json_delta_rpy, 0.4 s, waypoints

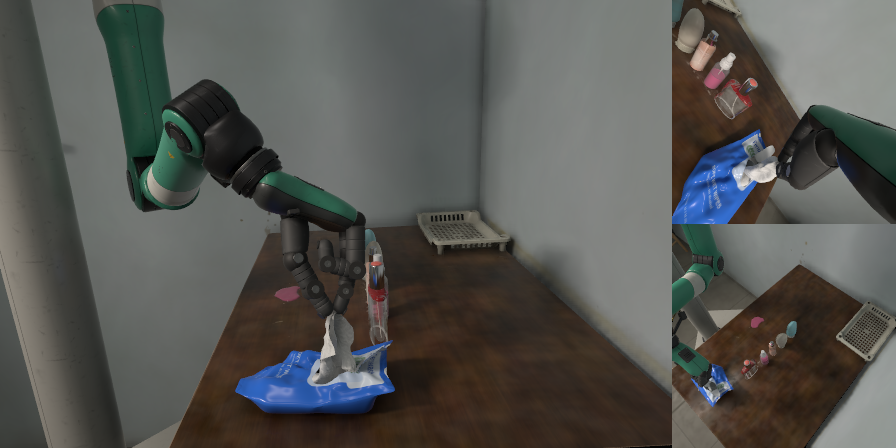R 65 -482 142, -17 -30 -94, 85 -53 2, 0, tips 22 47 152, 25 66 154, 9 56 79. Camera -293 -857 385, 68 69 -27, 70 -71 -5

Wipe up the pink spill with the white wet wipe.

{"arm": {"position": {"x": 0.0, "y": 0.0, "z": 40.0}, "rotation": {"roll": 0.2, "pitch": 0.0, "yaw": 0.0}, "thumb": {"thumb_x": 0.9, "thumb_y": 6.9, "thumb_z": -2.0}, "index": {"index_x": 1.0, "index_y": -5.9, "index_z": -2.1}, "middle": {"middle_x": 0.0, "middle_y": 0.0, "middle_z": -0.1}}}
